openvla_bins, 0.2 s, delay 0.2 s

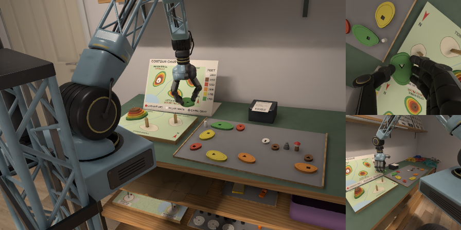R 67 -83 1401, 10 90 42, -100 9 3, 41, tips 0 -33 176, 30 24 177, 0 31 178, -30 30 178. Base. Camera 661, -9 -90 -42

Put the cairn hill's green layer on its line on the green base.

122 129 132 128 126 128 43 128 128 128 128 128 128 128 128 128 128 128 128 128 128 128
